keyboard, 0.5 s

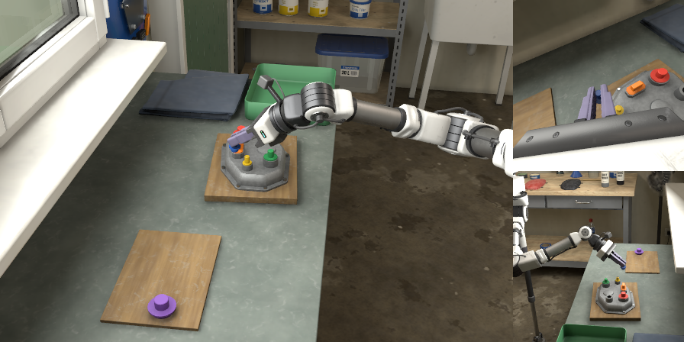R -43 672 1150, -76 57 30, 37 1 93, 10. Base. Camera 821, 0 55 84, 100 -1 0

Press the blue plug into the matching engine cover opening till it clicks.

> d81 f4 w87 e10 x10
